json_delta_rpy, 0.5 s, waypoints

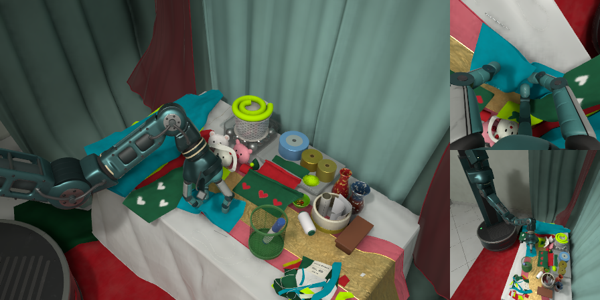R 611 161 16, 3 -1 -100, -86 52 -3, 39, tips 0 -56 153, 12 7 152, -12 7 152. Camera 627 -567 891, 3 72 -69, 100 -3 1

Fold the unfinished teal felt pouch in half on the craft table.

{"arm": {"position": {"x": -1.6, "y": 0.0, "z": -2.0}, "rotation": {"roll": -5.3, "pitch": -8.3, "yaw": 0.7}, "thumb": {"thumb_x": 0.0, "thumb_y": -0.1, "thumb_z": 0.1}, "index": {"index_x": 0.0, "index_y": 0.4, "index_z": 0.5}, "middle": {"middle_x": -0.2, "middle_y": 0.0, "middle_z": 0.1}}}
